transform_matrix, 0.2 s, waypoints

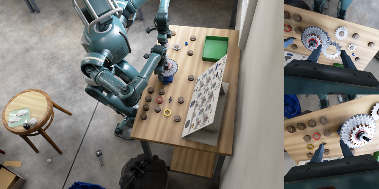R 375 -104 151, 0 0 -100, -2 100 0, 51. L 352 82 194, 1 -1 -100, -3 100 -1, 63. Base. Camera 691 -1012 1462, -25 48 -84, 95 27 -13
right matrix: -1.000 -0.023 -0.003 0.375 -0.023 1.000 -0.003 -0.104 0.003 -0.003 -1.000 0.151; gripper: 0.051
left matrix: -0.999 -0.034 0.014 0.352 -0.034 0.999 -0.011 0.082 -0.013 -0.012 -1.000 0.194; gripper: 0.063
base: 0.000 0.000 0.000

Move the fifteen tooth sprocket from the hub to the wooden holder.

right matrix: -1.000 -0.024 -0.005 0.376 -0.024 1.000 0.002 -0.058 0.005 0.002 -1.000 0.180
left matrix: -0.999 -0.032 0.009 0.337 -0.032 0.999 -0.004 0.132 -0.009 -0.005 -1.000 0.163; gripper: 0.053
